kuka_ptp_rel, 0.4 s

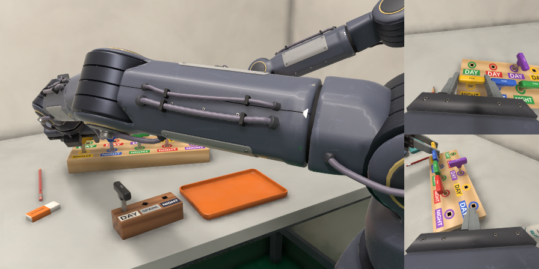R joints 2 76 27 55 -20 22 -41, 728 51 50, 47 57 -67, 77 -64 0, 0. L joints 32 75 43 36 -23 35 -52, 803 341 70, 72 -32 -62, -40 -91 0, 58. Torso joints 506. Camera -109 545 387, 81 -48 -34, -52 -85 -3

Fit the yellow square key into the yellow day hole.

L: PTP_REL {A1 -0.11, A2 0.18, A3 0.07, A4 -0.48, A5 0.07, A6 0.34, A7 -0.11}
L: GRIP(15.8)
